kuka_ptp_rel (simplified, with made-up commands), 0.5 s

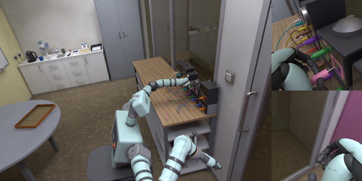R joints 150 122 -95 131 -140 112 -110, 472 -402 243, 46 24 -85, 47 -88 0, 12, tips 14 22 91, 14 57 92, 6 36 62. L joints 119 65 -105 54 -133 85 -86, 758 471 128, 46 1 -89, 1 -100 0, 2, tips 16 -28 90, 17 -47 92, 5 -38 52. Torso joints 97. Base. Camera 105 -897 1013, 8 87 -49, 98 -17 -13

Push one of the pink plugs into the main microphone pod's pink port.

R: GRIP(12.7)
L: PTP_REL {A1 -0.99, A2 -2.27, A3 0.79, A4 -4.54, A5 1.06, A6 -1.21, A7 -1.44}
L: GRIP(0.0)
